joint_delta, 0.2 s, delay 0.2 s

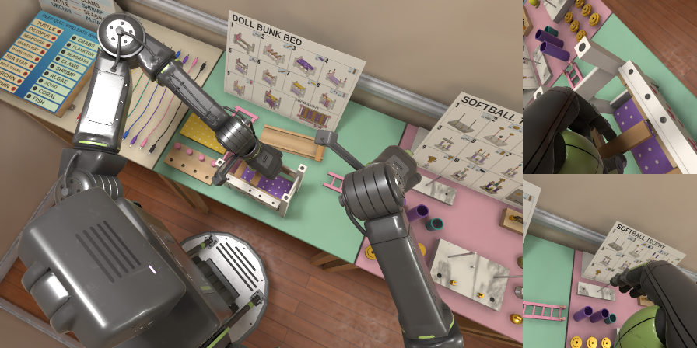R joints 113 38 -77 105 -99 97 -115, 478 -130 1206, 0 0 -100, 100 0 0, 96, tips 15 -12 123, 21 106 124, 4 106 125, -13 107 122, -28 104 102. L joints 108 40 -117 126 76 -50 19, 383 95 938, 6 28 -96, -37 90 24, 6, tips 15 -33 124, 15 -63 125, 7 -46 63, -10 -42 56, -22 -42 51. Torso joints 424. Base. Camera 191 -137 1829, 20 24 -95, 75 -66 -1

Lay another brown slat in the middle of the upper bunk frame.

L485501495503469507517494t501490497i502509497m500501501r500500500l500500500 B500500500
